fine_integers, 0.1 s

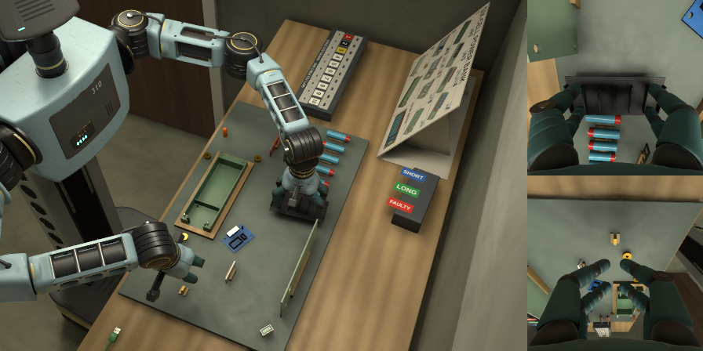R 458 -158 104, -5 31 -95, -99 -14 1, 12, tips 19 -14 131, 19 14 131, -19 14 131, -19 -14 131. L 588 147 53, 0 1 -100, -98 -21 -1, 87, tips 19 51 131, 19 -51 131, -19 -51 131, -19 51 131. Base. Camera 890 -574 1199, -29 52 -80, 87 49 0
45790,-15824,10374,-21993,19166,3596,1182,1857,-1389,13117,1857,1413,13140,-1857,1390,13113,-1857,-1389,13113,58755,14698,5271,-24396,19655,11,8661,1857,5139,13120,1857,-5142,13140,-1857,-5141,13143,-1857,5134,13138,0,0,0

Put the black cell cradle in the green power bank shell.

45747,-15804,10402,-21992,19166,3581,1163,1857,-1355,13086,1857,1402,13144,-1857,1356,13145,-1857,-1356,13145,53260,13901,8249,-27739,14749,47,7178,1857,4103,13203,1857,-3407,13188,-1857,-3401,13191,-1857,3400,13203,-10,-4,-1
